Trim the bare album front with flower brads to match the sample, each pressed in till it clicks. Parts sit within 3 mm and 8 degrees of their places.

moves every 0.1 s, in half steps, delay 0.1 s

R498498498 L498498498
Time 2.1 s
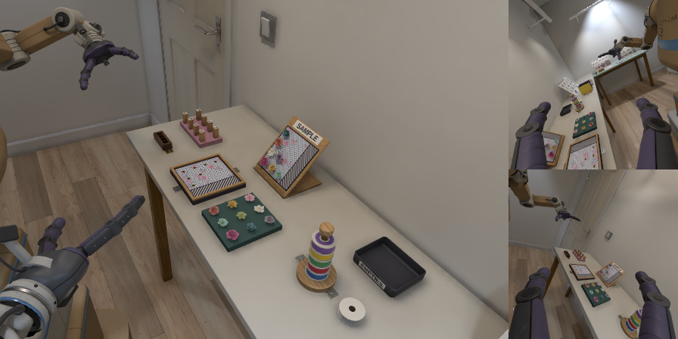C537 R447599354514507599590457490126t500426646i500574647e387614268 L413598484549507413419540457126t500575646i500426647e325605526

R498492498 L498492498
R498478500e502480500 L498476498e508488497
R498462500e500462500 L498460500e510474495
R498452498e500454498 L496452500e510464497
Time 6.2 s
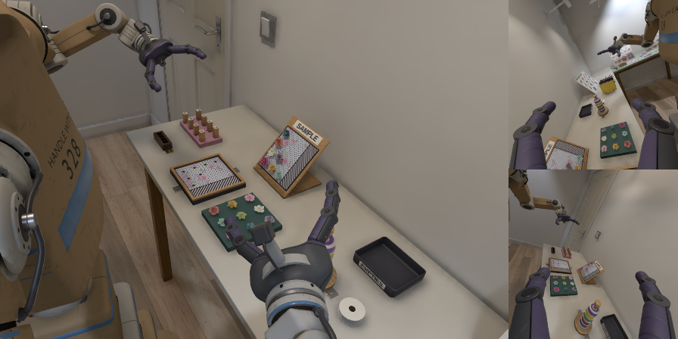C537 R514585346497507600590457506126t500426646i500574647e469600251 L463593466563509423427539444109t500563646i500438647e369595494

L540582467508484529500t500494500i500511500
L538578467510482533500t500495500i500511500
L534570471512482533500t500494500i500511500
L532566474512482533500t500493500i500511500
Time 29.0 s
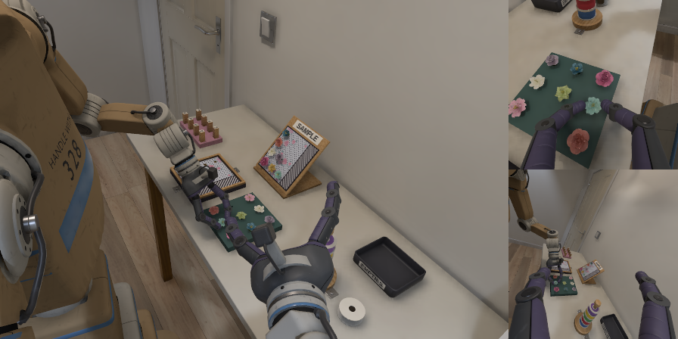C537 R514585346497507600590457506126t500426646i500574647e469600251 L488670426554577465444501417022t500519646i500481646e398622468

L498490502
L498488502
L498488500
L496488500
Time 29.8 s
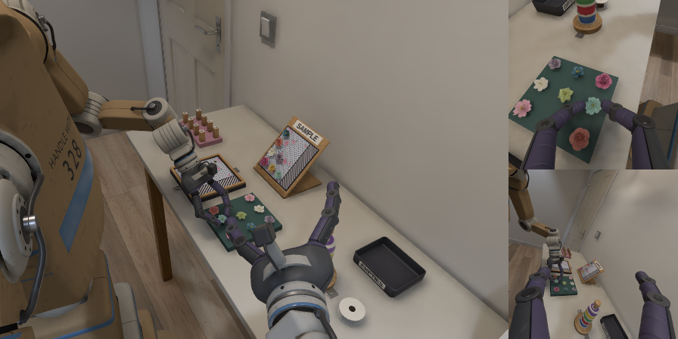C537 R514585346497507600590457506126t500426646i500574647e469600251 L488667426554577465444501417022t500519646i500481646e399621469

hold
L496478504
L491458511
L475460538
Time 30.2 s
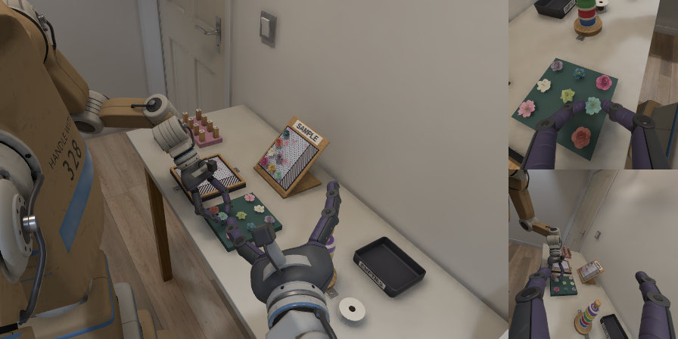C537 R514585346497507600590457506126t500426646i500574647e469600251 L487663427554577465444501417022t500519646i500481646e399620471

L459472565
L448486582
L443494592
L441498595
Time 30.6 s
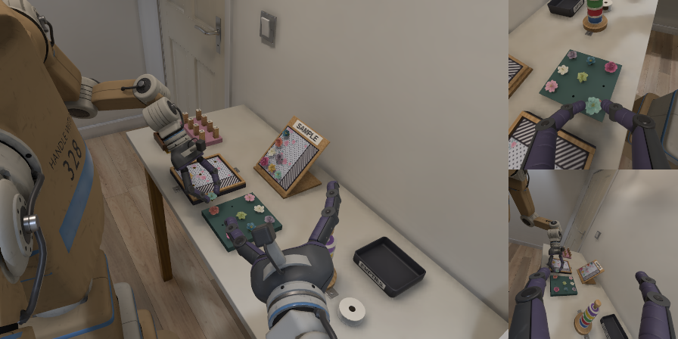C537 R514585346497507600590457506126t500426646i500574647e469600251 L477659444554577465444501417022t500519646i500481646e388613482

L441500595
L446506586
L455514574
L471526546
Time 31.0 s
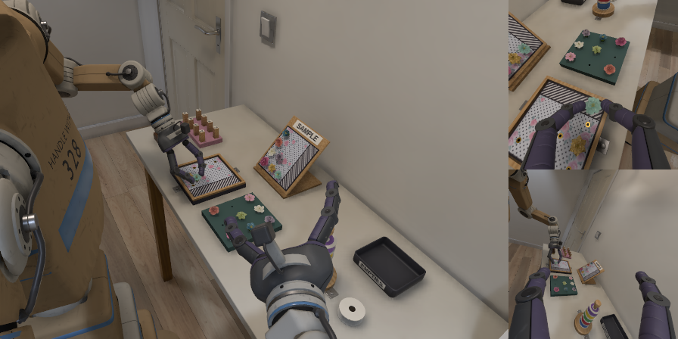C537 R514585346497507600590457506126t500426646i500574647e469600251 L466661462554577464444500417022t500519646i500481646e375604488

L487534519
L494526504
L496514500
L498504498502500500500
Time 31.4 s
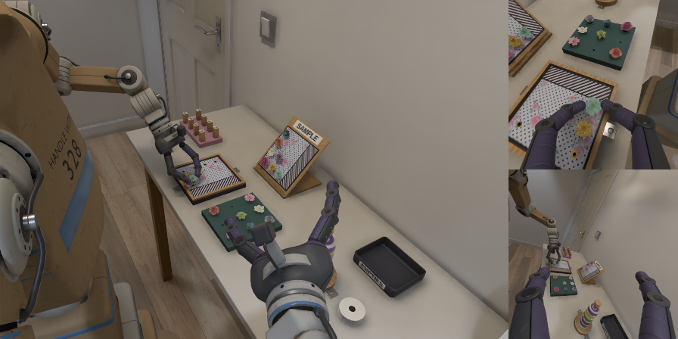C537 R514585346497507600590457506126t500426646i500574647e469600251 L464667465554576464444500417022t500519646i500481646e373605487

hold
hold
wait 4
L498500500
L498502500
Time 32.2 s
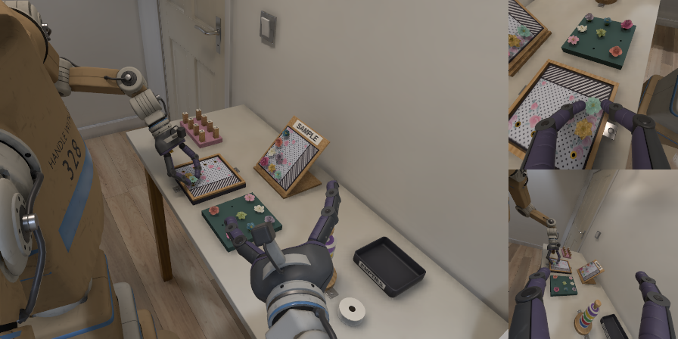C537 R514585346497507600590457506126t500426646i500574647e469600251 L464667465554577465444501417022t500519646i500481646e373606487

L498504500
L500504500
L500504500
L498504500
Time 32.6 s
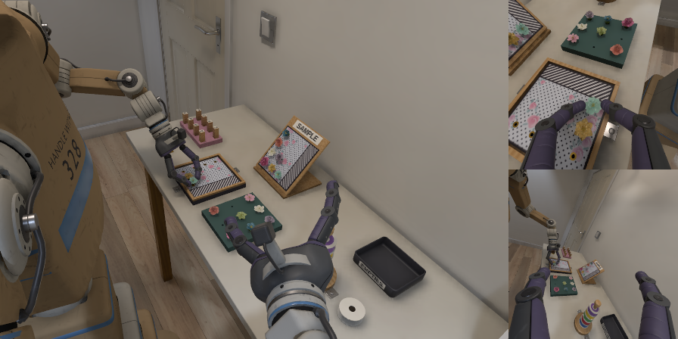C537 R514585346497507600590457506126t500426646i500574647e469600251 L465669465554577465444501417022t500519646i500481646e374606487

hold
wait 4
Lt500499500i500502500
Lt500499500i500501500
Lt500502500i500498500
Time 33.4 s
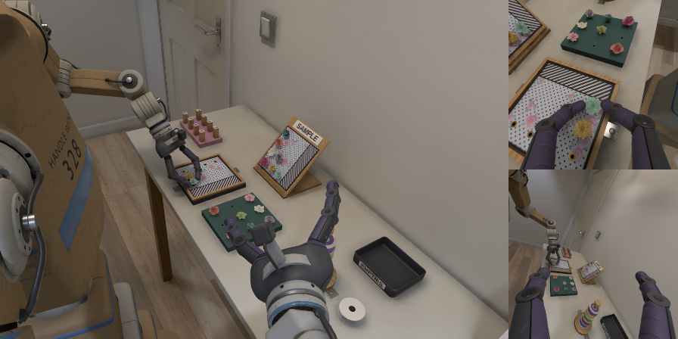C537 R514585346497507600590457506126t500426646i500574647e469600251 L465669465554577465444501417022t500520646i500481647e374606487

Lt500503500i500497500
hold
hold
L498496500
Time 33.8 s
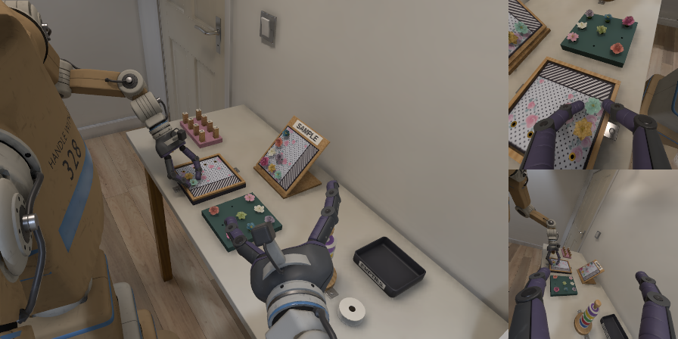C537 R514585346497507600590457506126t500426646i500574647e469600251 L465669465554577465444501417028t500523646i500478647e374606487

L498492500
L498490498
L498488498
L498490500
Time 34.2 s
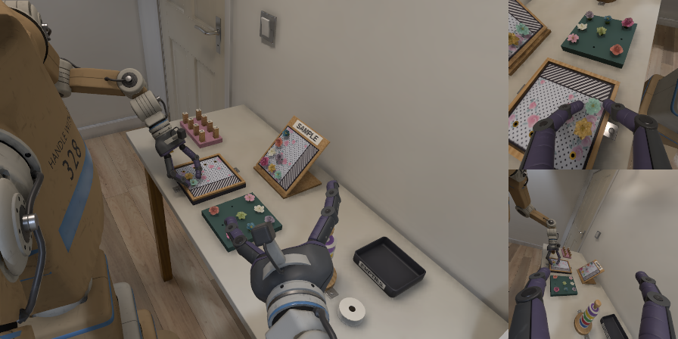C537 R514585346497507600590457506126t500426646i500574647e469600251 L464668465554577465444501417028t500523646i500478647e373606487

hold
Lt500501500
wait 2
L500496498t500495500i500505500
L500492500t500495500
L498492500t500495500i500505500
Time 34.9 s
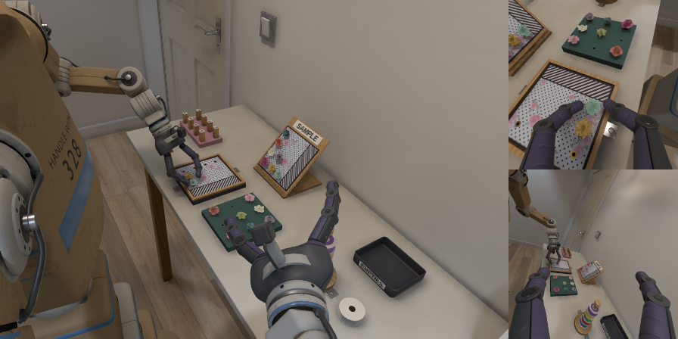C537 R514585346497507600590457506126t500426646i500574647e469600251 L465667465554577465444501417025t500521646i500479647e374605487

L498492500t500495500i500505500
Lt500495500i500505500
Lt500495500i500505500
L498496498t500495500i500505500
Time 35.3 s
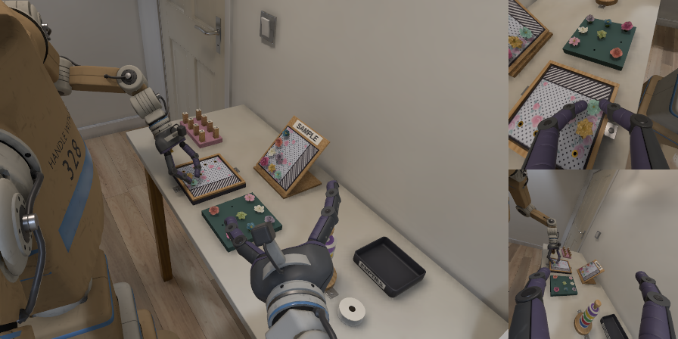C537 R514585346497507600590457506126t500426646i500574647e469600251 L465666465554577465444501417013t500515646i500485647e374605488

Lt500495500i500505500
L498498500t500495500i500506500
L498502500t500495500i500506500
L498502498t500495500i500506500
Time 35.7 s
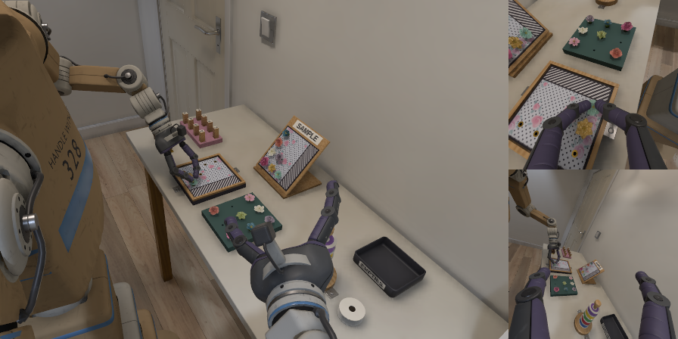C537 R514585346497507600590457506126t500426646i500574647e469600251 L465666465554577465444501417001t500509646i500491647e374605488

L498504498t500497499i500506498
L498506500t500487494i500519490
L496510502t500492496i500512494
L494514502t500496499i500506498
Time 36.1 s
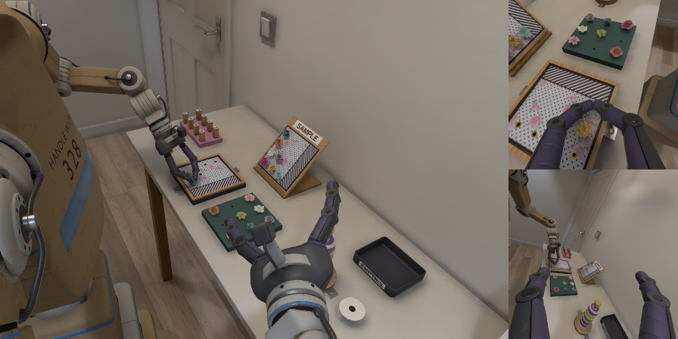C537 R514585346497507600590457506126t500426646i500574647e469600251 L465667465554576465444501417000t500506646i500495646e373606487

L492520505t500494498i500509497
L490520505
hold
hold
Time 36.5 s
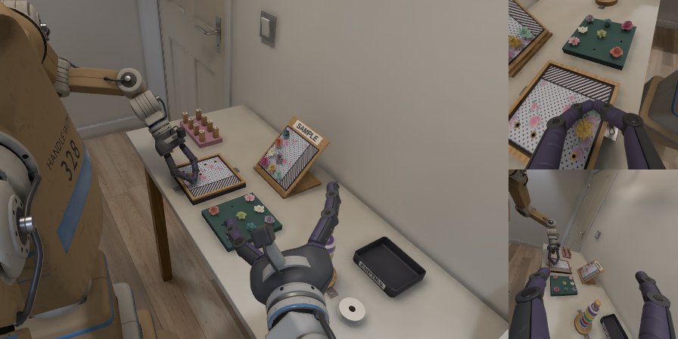C537 R514585346497507600590457506126t500426646i500574647e470600251 L465667465555575464444502417000t500507646i500495646e373606487

hold
L494510500t500495498i500506497
L496502500t500502499i500498499
L498498500t500510500i500489500
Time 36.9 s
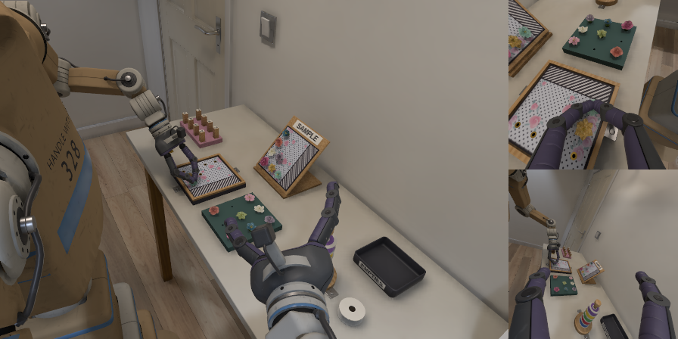C537 R514585346497507600590457506126t500426646i500574647e470600251 L465667465554576464444501417000t500507646i500494646e373606487

Lt500513500i500486500
L498498498i500485501
L498502498
L498506498i500497501
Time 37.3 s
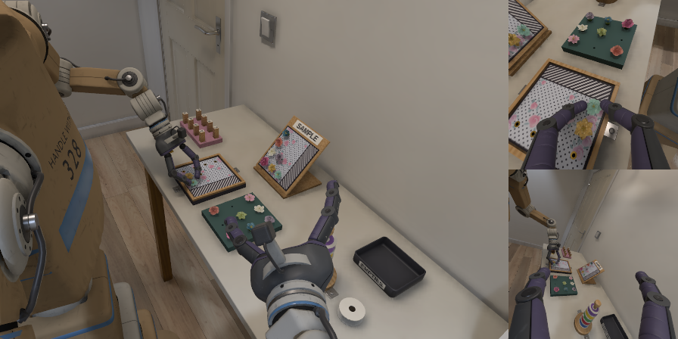C537 R514585346497507600590457506126t500426646i500574647e469600251 L465668465554577465444501417023t500520646i500480646e374606487

L498506500
L498504500i500501500
hold
hold
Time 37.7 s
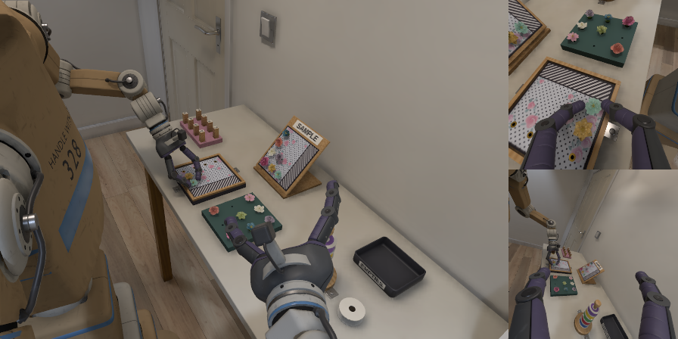C537 R514585346497507600590457506126t500426646i500574647e469600251 L465669465554577465444501417023t500520646i500480647e374606486

hold
Lt500495500i500505500
hold
Lt500495500
Lt500498499i500503499
Li500504498
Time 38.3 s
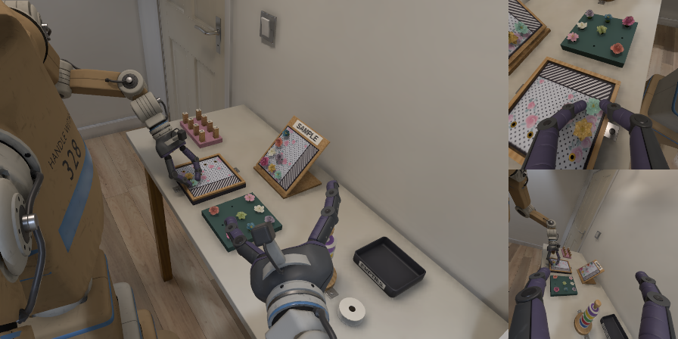C537 R514585346497507600590457506126t500426646i500574647e469600251 L465669465554577465444501417017t500517646i500484646e374606486

hold
Lt500496499i500506498
Li500505499
L498498500500504500500
L498496500500512500500
L498496502500516500500
L498496502500518500500
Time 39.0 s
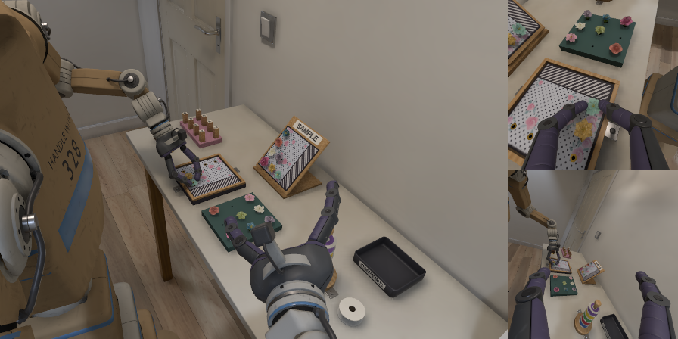C537 R514585346497507600590457506126t500426646i500574647e469600251 L465669465552577462440501420013t500515646i500485646e376606488

L500496502500514500500
L498496500500508500500
hold
Li500502499
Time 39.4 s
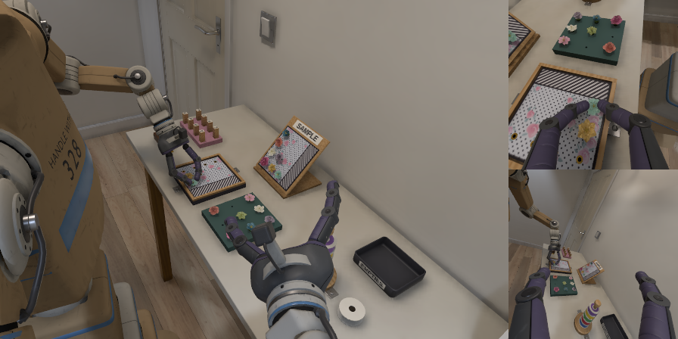C537 R514585346497507600590457506126t500426646i500574647e469600251 L465669465548577458433501426011t500514645i500486646e378605489

Lt500498500
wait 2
L500478498t500501500i500501500
L508458495t500506500i500496500
L533460482500498500500t500512501i500490501
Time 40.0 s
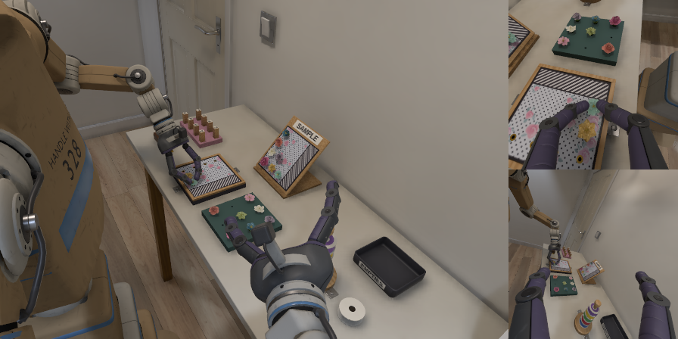C537 R514585346497507600590457506126t500426646i500574647e469600251 L465666465548577458433501426010t500513646i500487646e379604490

L560474465498496498500t500512501i500488501
L581486454496492496500t500508500
L589494451496486496500i500495500
L592496447498484496500
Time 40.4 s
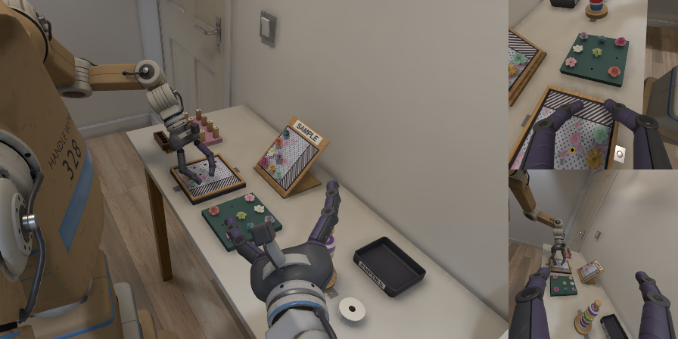C537 R514585346497507600590457506126t500426646i500574647e469600251 L479661457551575458437500423033t500526646i500476647e392610486

L592498447498484496500
L592498447498484494500
L588500449498486496500
L577508456498490498500
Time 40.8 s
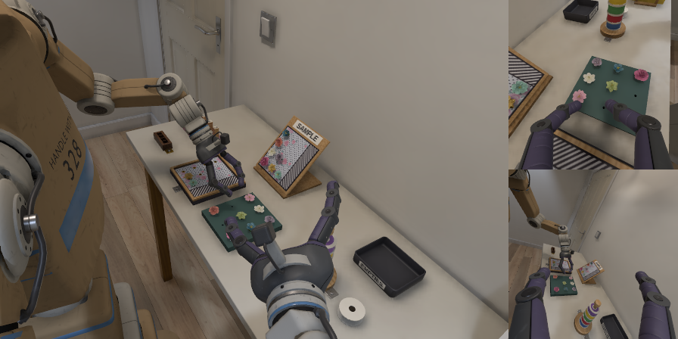C537 R514585346497507600590457506126t500426646i500574647e469600251 L500661446558573463446500416035t500526646i500474647e408615476

L562520465
L533532482
L510540495
L496530502
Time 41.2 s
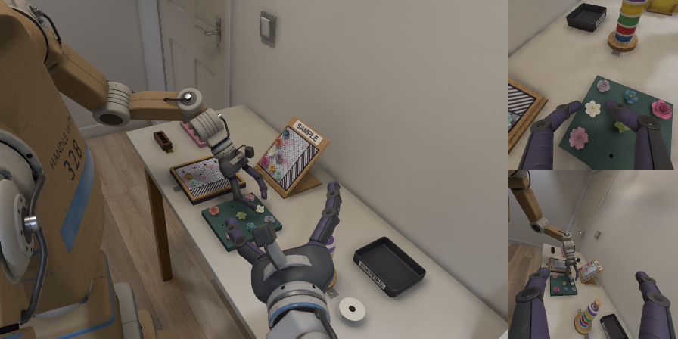C537 R514585346497507600590457506126t500426646i500574647e469600251 L512667440559572464448499415035t500526646i500474647e416616470

L494516502
L496506500
hold
hold
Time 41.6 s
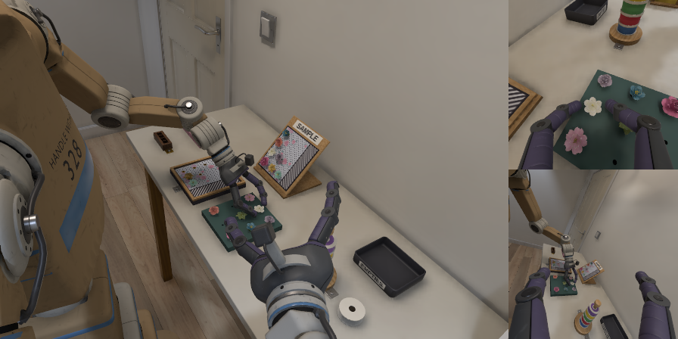C537 R514585346497507600590457506126t500426646i500574647e469600251 L512671440559572464448500414035t500526646i500474647e415617469

hold
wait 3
L496496502t500495500i500505500
L496496504
L498498502500500498500i500505500
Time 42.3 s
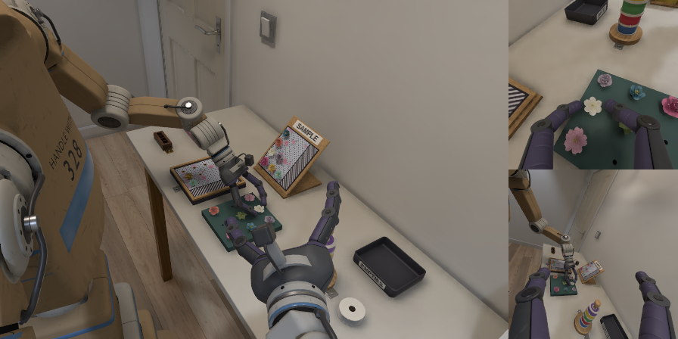C537 R514585346497507600590457506126t500426646i500574647e469600251 L511670440559572464448500414029t500523646i500477647e415617470

L498498502t500499500i500503499
Lt500498500i500504499
Li500503499
Li500504499
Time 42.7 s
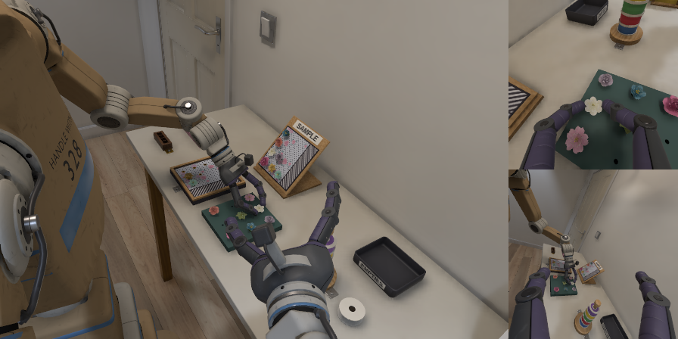C537 R514585346497507600590457506126t500426646i500574647e469600251 L512671441560572464448500414024t500521646i500480646e415617470

Lt500498499
Lt500497499
hold
hold
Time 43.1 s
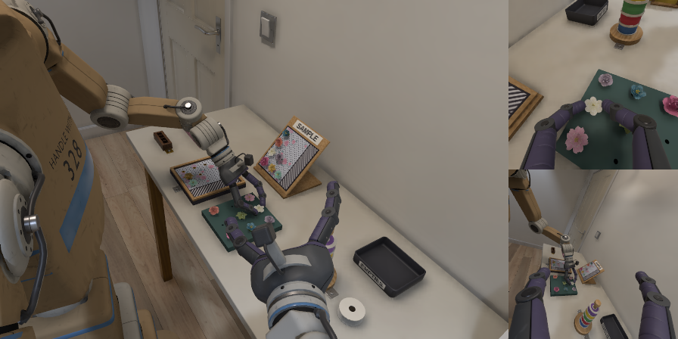C537 R514585346497507600590457506126t500426646i500574647e469600251 L512671440560572464448500414023t500521646i500481646e415617470

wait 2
L498494500
L498490500
L498488500
L498488500
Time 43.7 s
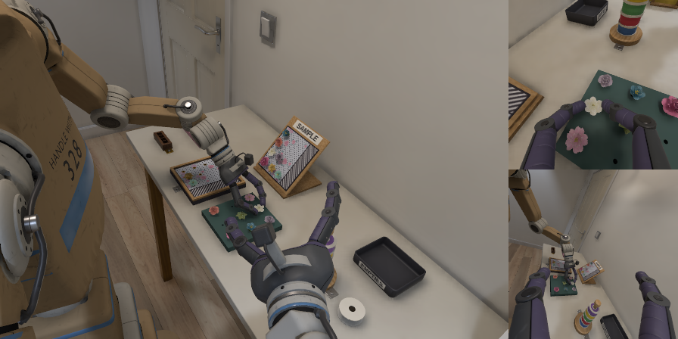C537 R514585346497507600590457506126t500426646i500574647e469600251 L512670440560572464449500414023t500521646i500481646e415617470

L498488500
L496488502
L496490502
hold
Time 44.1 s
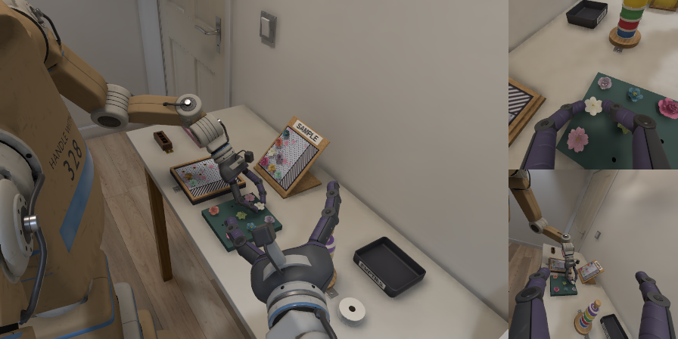C537 R514585346497507600590457506126t500426646i500574647e469600251 L511668440560572464448500414023t500521646i500481646e414616470

hold
L498498500
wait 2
L496478502
L489458509
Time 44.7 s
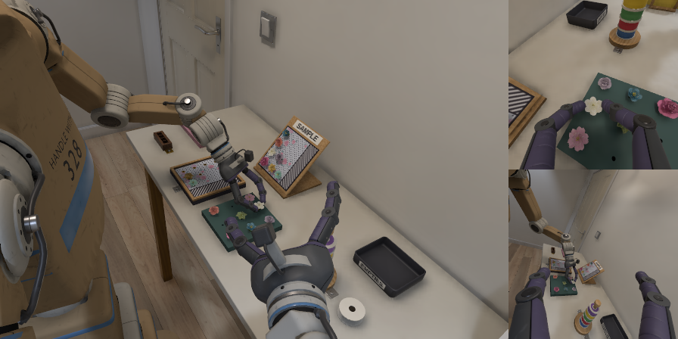C537 R514585346497507600590457506126t500426646i500574647e469600251 L511666440560572464448500414023t500521646i500481646e414616471

L468460528
L446472550
L429484565
L423494572
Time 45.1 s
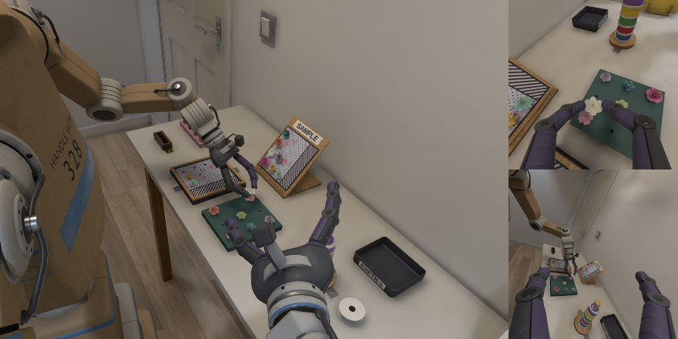C537 R514585346497507600590457506126t500426646i500574647e469600251 L501660450560572465449501414023t500520646i500481646e405614478

L421498574
L421498574e427470542
L419498574
L419498574
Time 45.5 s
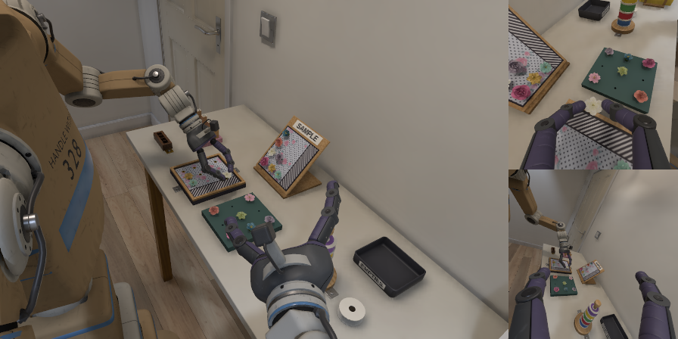C537 R514585346497507600590457506126t500426646i500574647e469599251 L484659466560572464449500414023t500520646i500481646e389608487

L421500572
L423500572
L429506567
L438514555
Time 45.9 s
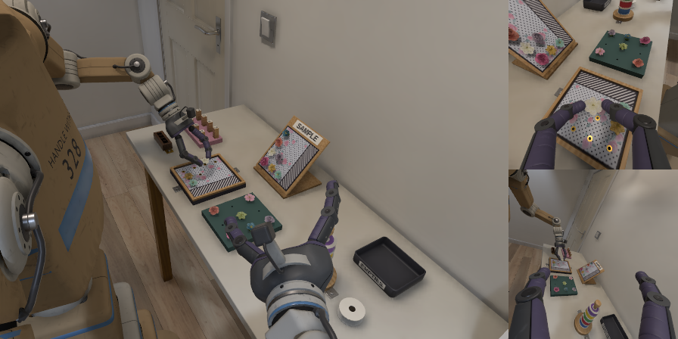C537 R514585346497507600590457506126t500426646i500574647e469599251 L468660481560572464449500414023t500520646i500481646e375601491

L460526535
L483532515
L496524502
L498512498
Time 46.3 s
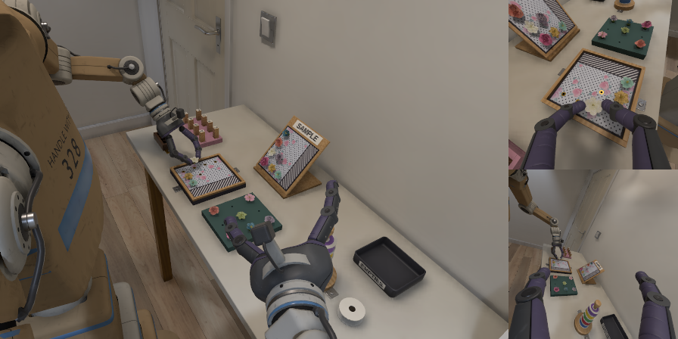C537 R514585346497507600590457506126t500426646i500574647e469599251 L463666486560572464448500414023t500520646i500481646e373600491

L498504498
hold
hold
hold
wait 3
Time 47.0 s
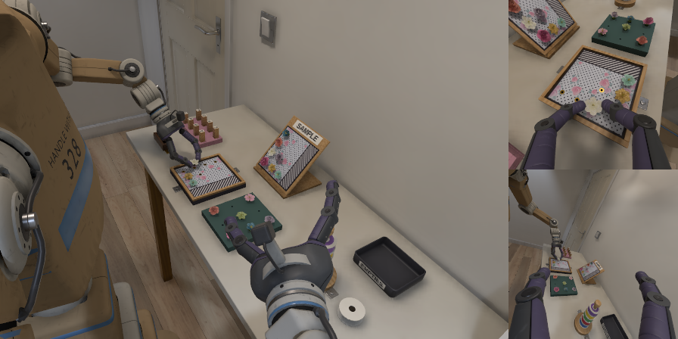C537 R514585346497507600590457506126t500426646i500574647e469599251 L463667486560572464448500414023t500520646i500481646e373601491

hold
L498498498
L498500496
L500502496
L500504498
L498506500
L498506498
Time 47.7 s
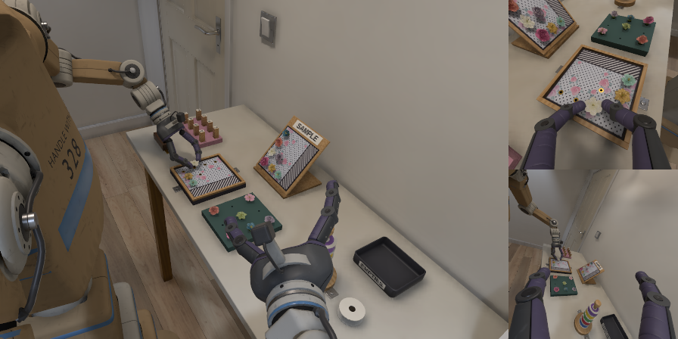C537 R514585346497507600590457506126t500426646i500574647e469599251 L463668486560572464448500414023t500520646i500481646e374601491

L498502498
hold
L498498500
hold
